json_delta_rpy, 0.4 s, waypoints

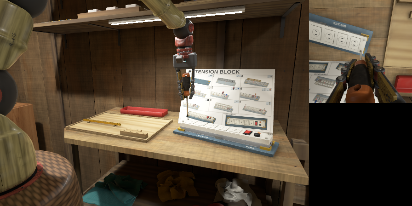R 737 -46 965, 11 -1 -99, -34 94 -5, 27. Base. Camera -48 -530 1130, 74 64 -21, 65 -76 -2

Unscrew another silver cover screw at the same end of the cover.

{"arm": {"position": {"x": -1.9, "y": -3.1, "z": 0.3}, "rotation": {"roll": 5.1, "pitch": 1.8, "yaw": -53.0}, "grip": 0.00}, "base": {"forward": 0.0, "left": -0.1, "turn_left": 0.0}}
